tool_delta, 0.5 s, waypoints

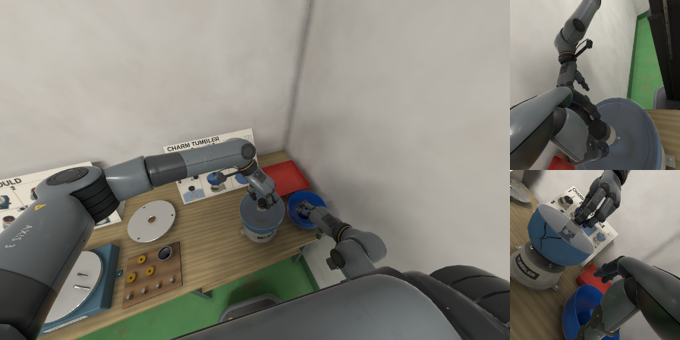R 207 615 279, -7 94 33, -50 -32 81, 96, tips 17 -13 122, 29 106 123, 6 107 125, -13 40 67. L 23 548 331, 0 100 0, -87 0 49, 38, tips 17 -20 123, 26 -75 125, 6 -74 125, -13 -40 66. Base. Head -14 49. Camera 769, 0 75 66, 100 0 0

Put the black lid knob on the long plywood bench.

R499500500500500500500t500500500i500500500r500499500 L498497499501500610486t500491500i499509500m500510500r500499500 B500500500
